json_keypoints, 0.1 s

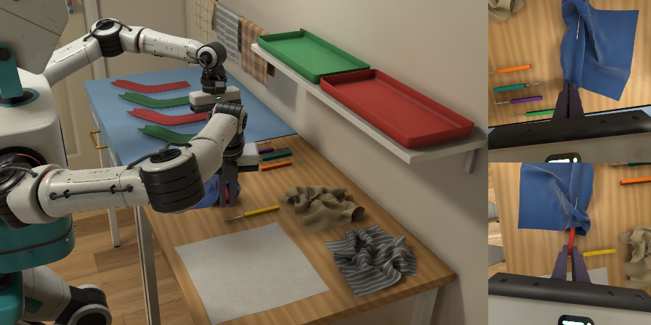R 483 -130 829, 8 27 -96, 96 -26 1, 10. L 551 105 834, 0 -14 -99, -100 1 0, 2. Base. Camera 96 -1138 1554, 34 80 -50, 92 -39 0
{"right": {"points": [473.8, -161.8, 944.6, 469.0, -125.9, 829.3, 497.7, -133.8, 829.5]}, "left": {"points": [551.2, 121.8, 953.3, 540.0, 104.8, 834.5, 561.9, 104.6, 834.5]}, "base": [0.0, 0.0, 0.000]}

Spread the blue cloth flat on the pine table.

{"right": {"points": [473.2, -164.7, 944.1, 472.2, -131.9, 828.2, 491.7, -137.3, 828.3]}, "left": {"points": [552.3, 128.4, 953.3, 541.3, 113.0, 834.3, 563.5, 112.9, 834.3]}, "base": [-0.1, 0.0, 0.000]}
